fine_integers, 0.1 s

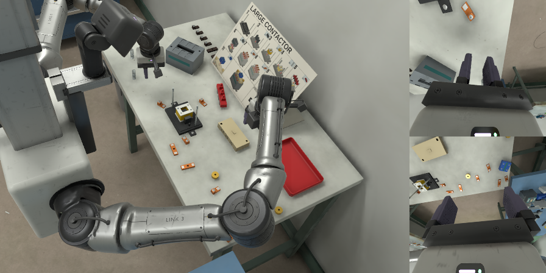R 547 -168 303, 0 0 -100, 0 -100 0, 94. L 421 327 120, 1 -1 -100, -95 31 -1, 25. Base. Camera 40 -660 1188, 33 49 -81, 89 -45 9
54697,-16758,30329,-31409,-1,-13,9400,42115,32680,12016,-18477,25404,-155,2549,0,0,0

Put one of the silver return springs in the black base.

54700,-16767,30291,-31421,0,-5,9400,39920,37587,9216,-17013,26419,-18,2549,-2,2,0
